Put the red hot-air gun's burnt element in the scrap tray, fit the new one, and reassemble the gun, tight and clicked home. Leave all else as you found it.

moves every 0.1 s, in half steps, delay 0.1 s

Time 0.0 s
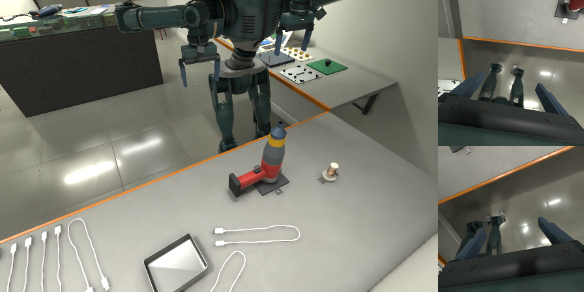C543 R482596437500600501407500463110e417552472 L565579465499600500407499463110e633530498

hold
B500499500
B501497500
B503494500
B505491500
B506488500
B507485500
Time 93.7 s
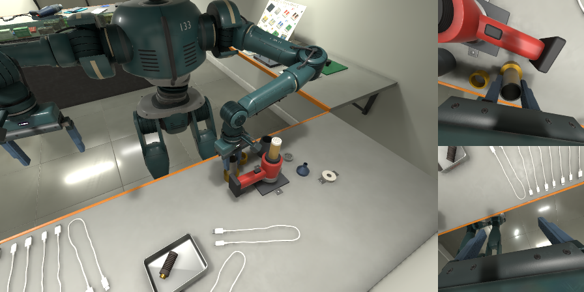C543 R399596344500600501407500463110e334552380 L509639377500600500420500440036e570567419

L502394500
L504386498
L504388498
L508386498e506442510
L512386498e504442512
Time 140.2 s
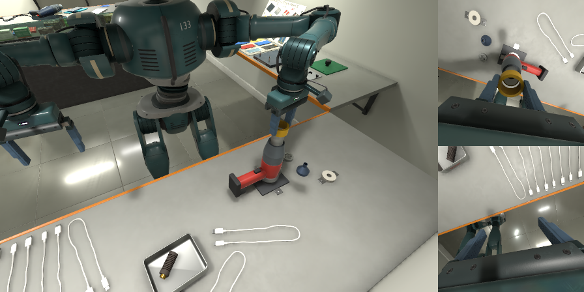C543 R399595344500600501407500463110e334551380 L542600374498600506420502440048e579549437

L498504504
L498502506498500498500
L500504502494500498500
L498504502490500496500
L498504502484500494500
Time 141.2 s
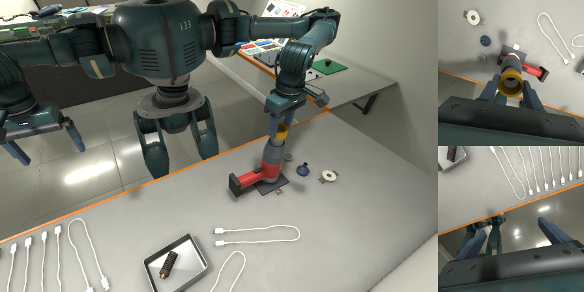C543 R399596344500600501407500463110e334551380 L542603374500600500420500440048e580551439

L500540500
L500526500
hold
hold
hold
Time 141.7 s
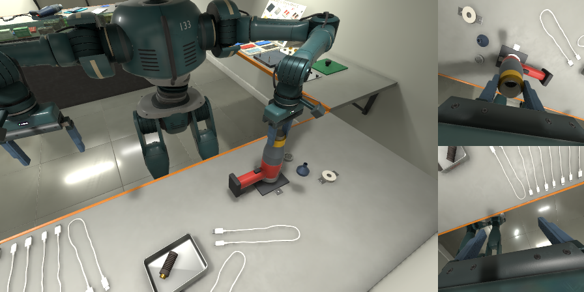C543 R399596344500600501407500463110e334551380 L542610374500600500420500440048e580553440

L500504502500500500513
hold
L500500500
hold
L500478498
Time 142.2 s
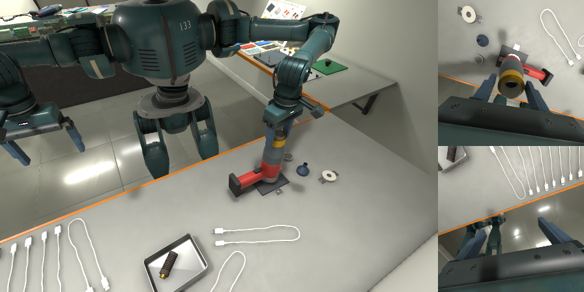C543 R399596344500600501407500463110e334551380 L542610374500600500420500440061e580553440

L500444498
L508424508500500500497
L524428526
L544446548e512482556
L560472564e516496580
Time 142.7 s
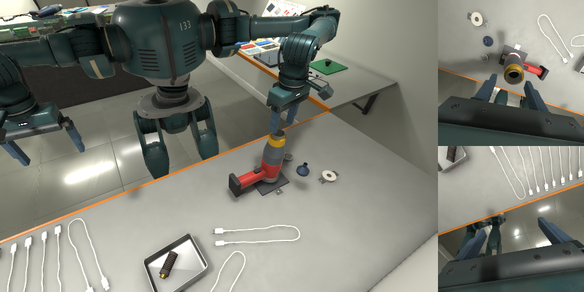C543 R399596344500600501407500463110e334551380 L545595378500600500420500440058e581548447

L564506570e514512588
L558542564
L548570554
L538586542
L528596532
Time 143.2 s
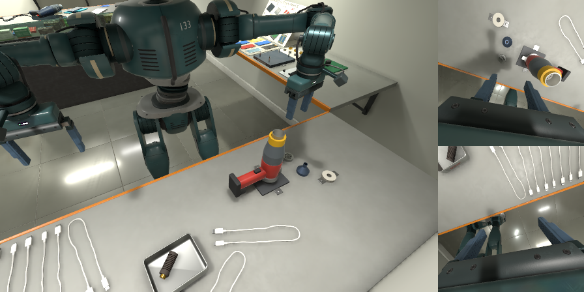C543 R399596344500600501407500463110e334551380 L561604394500600500420500440058e583554468

L520602524
L516604516
L512602512500500500500
L508604510
L506604506
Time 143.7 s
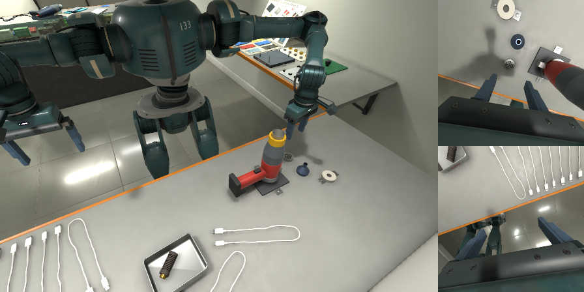C543 R399596344500600501407500463110e334551380 L566632399500600500420500440058e583561471

L504594504e502512478
L502578504e500512478
L502550500
L500524502
hold
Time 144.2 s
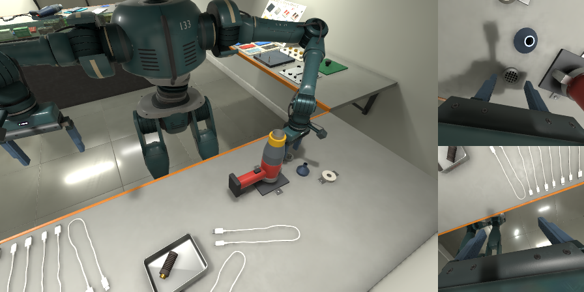C543 R399595344500600501407500463110e334551380 L566652400500600500420500440058e583564466

L500500500
hold
hold
L500522500
L500540500500500500472
L500530500
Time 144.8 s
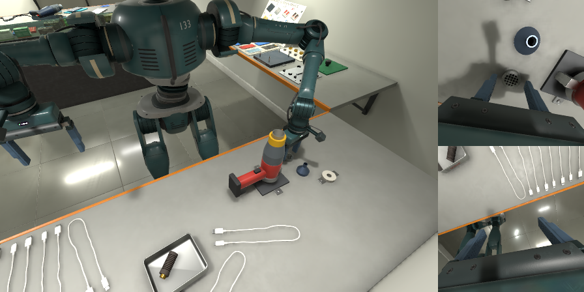C543 R399596344500600501407500463110e334551380 L566656400500600500420500440058e583565465

L500510500
hold
hold
hold
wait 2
L500472498
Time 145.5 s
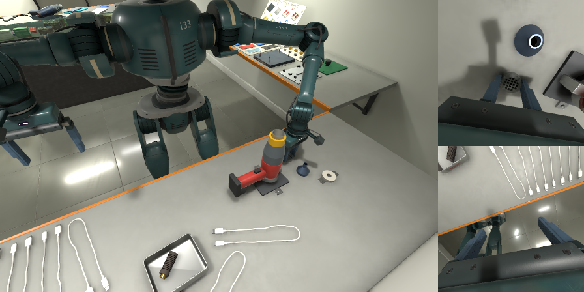C543 R399596344500600501407500463110e334551380 L566658400500600500420500440040e583566464

L500444498
L498420498
L496406498
L496398494
L494398492
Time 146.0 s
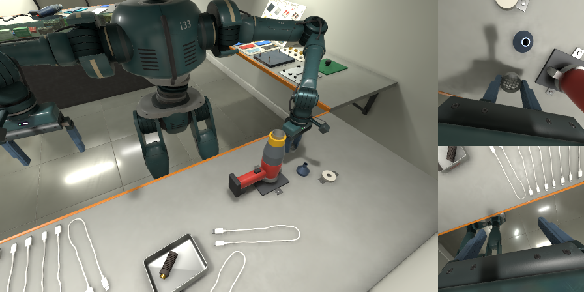C543 R399596344500600501407500463110e334551380 L566642400500600500420500440040e583562469

L492400490
L488402488
Re502500500 L484402484e502476486
L482404480e500472472
L478406472
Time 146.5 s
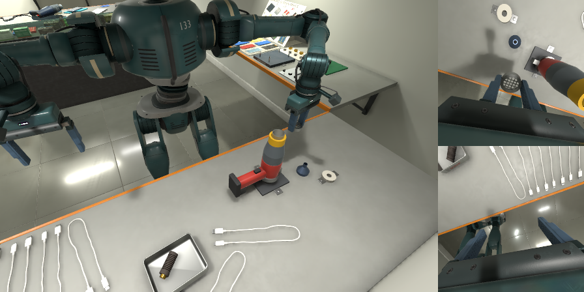C543 R399596344500600501407500463110e334551380 L563612396500600500420500440040e583555469

L470410466
L460420458
L452434448
L444462438
L438494432
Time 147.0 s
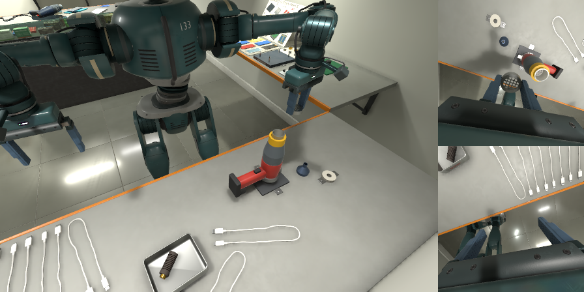C543 R399595344500600501407500463110e334551380 L552590385500600500420500440040e582547451

L446532444
L462556460e488508452
L482552480e496512480
L494536494e500508496
L500518500e502504504
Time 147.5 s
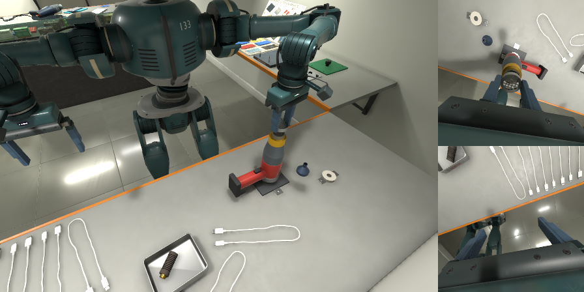C543 R399596344500600501407500463110e334551380 L542599374500600501420500440040e580549440

L500506500
hold
hold
hold
L502502500510500504500
L502504500520500508500
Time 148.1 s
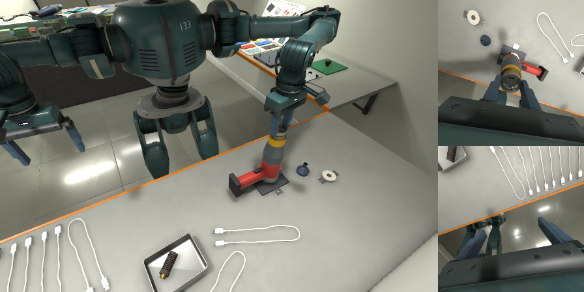C543 R399596344500600501407500463110e334551380 L542601374500600500420500440040e580549440

L502506498516500506500
L500506500
L500504504
L498502506
L498504504498500498500
